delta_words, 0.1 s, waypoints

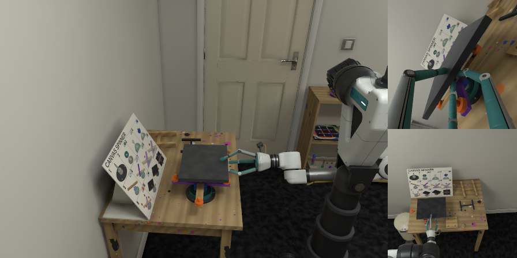R 122 768 1031, -99 10 7, 10 99 -1, 6, tips 0 -18 198, 3 4 198, -4 4 198. Base. Camera 900, 0 50 87, 100 0 0

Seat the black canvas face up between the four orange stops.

R right 0 tipaway 0 open 39t500531488i464478477m535478478 B500500500
